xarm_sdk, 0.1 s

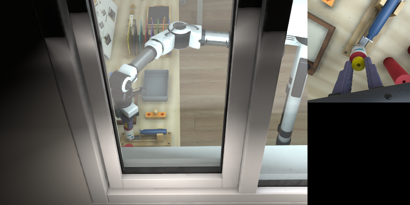R 704 409 102, -2 0 -100, -87 49 1, 24. Base. Camera 176 1437 1433, 25 -64 -73, -95 -31 -6
arm.set_servo_cartesian([703.6, 409.4, 102.4, 179.3, -0.6, -119.5])
arm.set_gripper_position(183)
base.move(0.0, 0.0, 0.0)

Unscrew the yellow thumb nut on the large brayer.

arm.set_servo_cartesian([703.5, 409.3, 107.1, 179.3, -0.6, -116.4])
arm.set_gripper_position(0)
base.move(-0.1, -0.3, 0.0)
